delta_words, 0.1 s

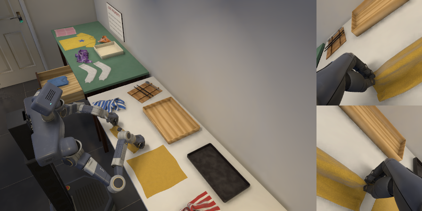R -143 1322 1054, 0 100 0, 74 0 67, 0, tips 14 39 125, 22 51 126, 4 50 126, -13 47 122, -27 49 109. L -344 1312 1257, 0 100 0, -75 0 -66, 0, tips 15 -41 125, 21 -53 126, 5 -48 124, -12 -47 122, -27 -49 109. Base. Camera 2159, 0 66 75, 100 0 0

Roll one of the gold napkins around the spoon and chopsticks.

R up 2t505537481i497478489m501490495r500501500l500501500 L up 2t505464481i498522489m500506497r500500500l500500500 B500500500
